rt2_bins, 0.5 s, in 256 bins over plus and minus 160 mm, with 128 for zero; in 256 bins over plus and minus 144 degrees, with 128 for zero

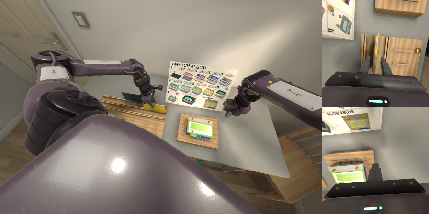R 595 -58 154, 1 0 -100, 45 -89 1, 0. L 407 347 110, 10 -24 -97, -89 -45 2, 31. Base. Head 39 58. Camera 110 46 752, 41 33 -85, 62 -78 0

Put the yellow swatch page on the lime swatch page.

0 128 128 128 128 128 128 255 128 128 125 128 128 128 255 128 128 128 128 128
